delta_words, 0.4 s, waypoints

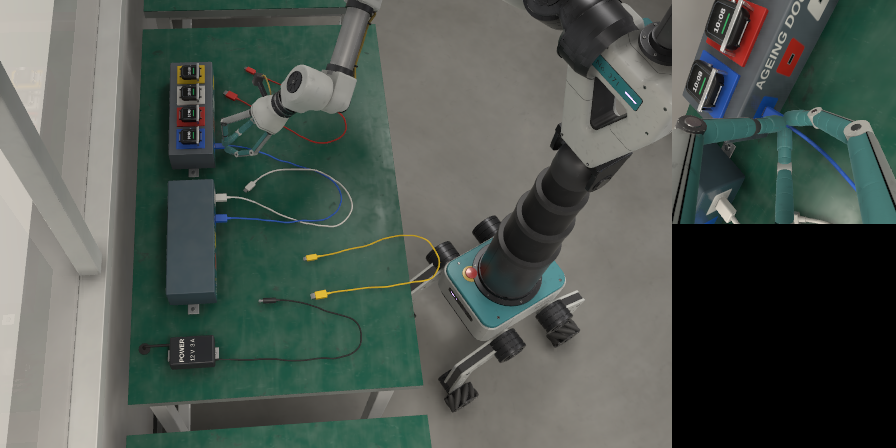R -164 1510 953, -62 78 0, 78 62 1, 0, tips 0 -5 194, 6 2 201, -6 4 201. Base. Camera 1544, 5 89 45, 100 -6 0

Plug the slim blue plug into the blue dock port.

R right 7 down 2 tipleft 1 open 26t500503499i468483484m528483485 B500500500
